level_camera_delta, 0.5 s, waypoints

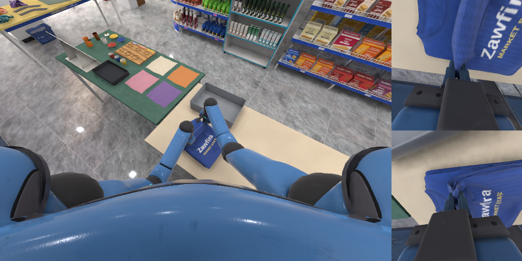R 70 814 497, -7 100 5, 79 9 -61, 12. L -56 814 339, -4 100 4, 78 5 -62, 13. Base. Head 0 62. Camera 945, 0 88 47, 100 0 0

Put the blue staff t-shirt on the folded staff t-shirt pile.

R500499501500500500495 L500499500500500500495 B500500500
